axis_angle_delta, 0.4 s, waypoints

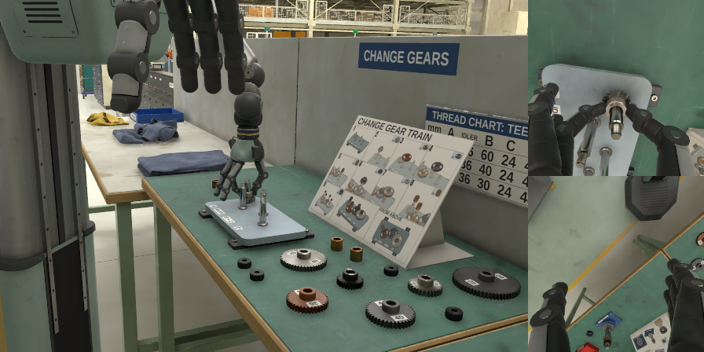R 375 -396 422, 0 0 -100, 0 100 0, 126, tips 0 -75 145, 23 74 147, 0 74 147, -23 74 147. L 133 520 62, -1 0 -100, 72 70 0, 22, tips 0 21 144, 23 -80 144, 0 -19 145, -23 -80 144. Base. Camera 553 -763 450, -27 93 -25, 96 28 2

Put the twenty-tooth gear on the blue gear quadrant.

right position: 0.0 0.1 0.0; rotation: -0.14 -0.99 0.05 0.1
left position: -0.1 0.0 1.0; gripper: 2.5; thumb: 0.0 0.2 -0.1; index: 0.0 -0.1 0.0; middle: 0.0 -0.1 0.0; ring: 0.0 -0.1 0.0
base: 0.0 0.0 0.0
